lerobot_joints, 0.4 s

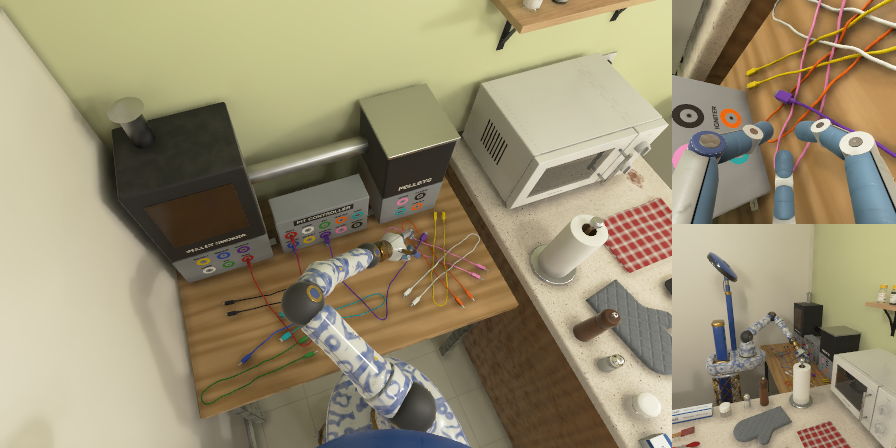R joints -37 63 -57 115 15 3 -118, 544 -233 84, 29 -71 -64, -24 60 -77, 24, tips 0 -20 147, 18 10 147, -18 10 147. Torso joints 587. Base. Camera 9 180 1335, 47 -15 -87, -32 -95 -1
{"j1.pos": -36.9, "j2.pos": 63.4, "j3.pos": -57.4, "j4.pos": 114.5, "j5.pos": 15.2, "j6.pos": 2.9, "j7.pos": -118.2, "grip.pos": 17, "thumb_x.pos": 0.0, "thumb_y.pos": -20.0, "thumb_z.pos": 146.8, "index_x.pos": 17.5, "index_y.pos": 10.2, "index_z.pos": 146.7, "middle_x.pos": -17.6, "middle_y.pos": 10.3, "middle_z.pos": 146.7, "t1.pos": 587.2, "forward.pos": 0.0, "left.pos": 0.0, "turn_left.pos": 0.0}

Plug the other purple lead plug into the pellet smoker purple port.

{"j1.pos": -27.3, "j2.pos": 56.7, "j3.pos": -50.3, "j4.pos": 124.0, "j5.pos": 4.2, "j6.pos": -19.2, "j7.pos": -125.0, "grip.pos": 17, "thumb_x.pos": 0.0, "thumb_y.pos": -20.0, "thumb_z.pos": 146.8, "index_x.pos": 17.7, "index_y.pos": 10.1, "index_z.pos": 146.9, "middle_x.pos": -17.4, "middle_y.pos": 10.4, "middle_z.pos": 146.7, "t1.pos": 587.2, "forward.pos": 0.2, "left.pos": 0.0, "turn_left.pos": 0.0}
